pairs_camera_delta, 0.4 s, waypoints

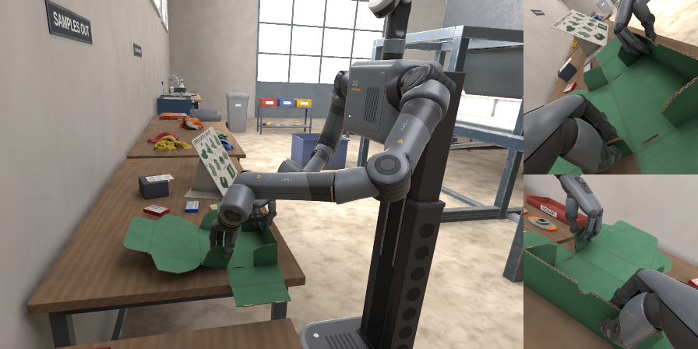R 8 182 1146, 1 100 4, -95 2 -32, 0, tips 17 38 123, 24 52 125, 6 51 123, -13 49 121. L -105 225 949, -14 95 27, 33 30 -89, 0, tips 16 -38 123, 24 -52 123, 6 -55 124, -13 -57 121. Base. Camera 563, 4 -95 -30

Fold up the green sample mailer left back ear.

R: position x=+1 y=+12 z=+6 rotation rx=+0.5 ry=+0.4 rz=-0.4 thumb thumb_x=+3 thumb_y=+24 thumb_z=-10 index index_x=-1 index_y=-15 index_z=-7 middle middle_x=+0 middle_y=-4 middle_z=-2 ring ring_x=+1 ring_y=-4 ring_z=-2 | L: position x=+30 y=+9 z=+8 rotation rx=-3.2 ry=-3.1 rz=+15.9 thumb thumb_x=+2 thumb_y=-11 thumb_z=-3 index index_x=+0 index_y=+4 index_z=-2 middle middle_x=+0 middle_y=+4 middle_z=-2 ring ring_x=+0 ring_y=+4 ring_z=-1 | base forward=+0 left=+0 turn_left=+0.1
